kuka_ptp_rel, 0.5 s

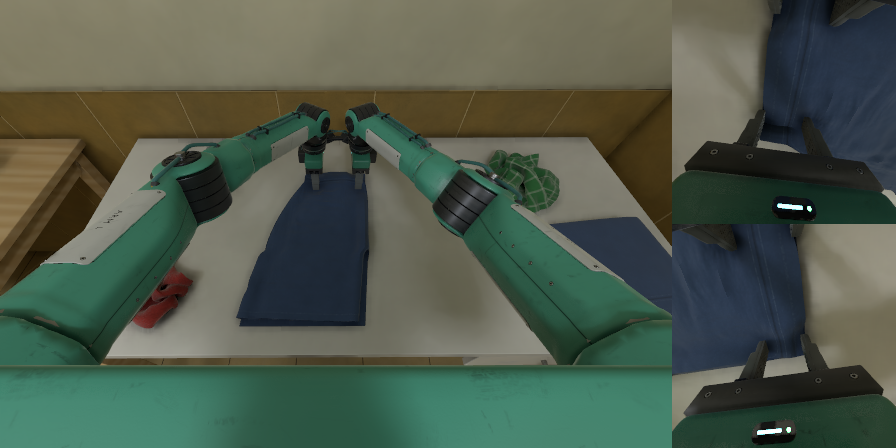R joints 65 -1 -63 31 55 -81 -62, 768 -67 817, 0 1 -100, 100 0 0, 49. L joints 70 0 -84 30 75 -75 -59, 768 60 817, 1 0 -100, -100 0 -1, 55. Torso joints 696. Base. Head 0 54. Camera 129 0 1476, 58 0 -82, 0 -100 0

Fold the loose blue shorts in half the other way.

R: PTP_REL {A1 -0.77, A2 1.24, A3 -0.10, A4 3.07, A5 -0.25, A6 -0.76, A7 1.34}
R: GRIP(41.9)
L: PTP_REL {A1 -0.21, A2 1.20, A3 -0.05, A4 2.61, A5 -0.25, A6 -0.42, A7 1.34}
L: GRIP(51.3)
